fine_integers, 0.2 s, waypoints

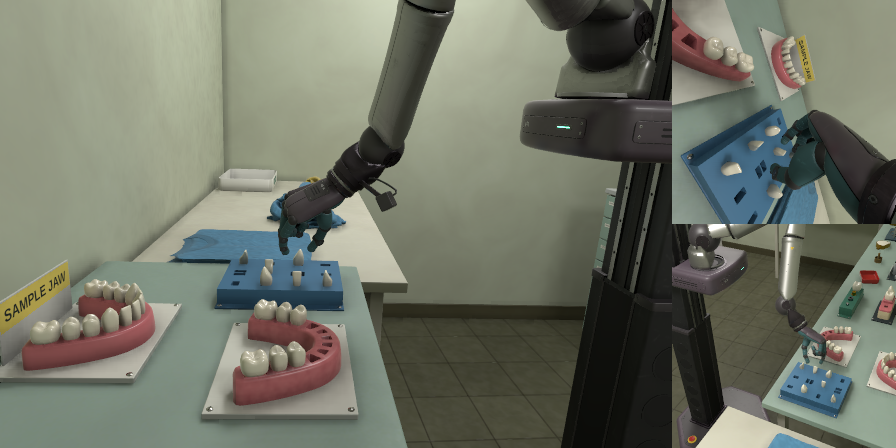R 538 -61 101, 17 -42 -89, 93 37 0, 21, tips 15 22 124, 15 71 126, 7 43 74, -10 40 66, -22 39 60. Base. Camera 529 755 352, -7 -97 -24, -100 6 4
53795,-6053,10059,15320,22596,-3706,2054,1522,2175,12384,1516,7149,12557,656,4310,7435,-1024,4050,6577,-2160,3864,5964,0,0,0

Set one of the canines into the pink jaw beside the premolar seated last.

53813,-11698,9938,17711,21022,-4338,2049,1541,2184,12386,1511,7166,12555,653,4320,7457,-1027,4056,6604,-2133,3866,5964,-4,-9,0
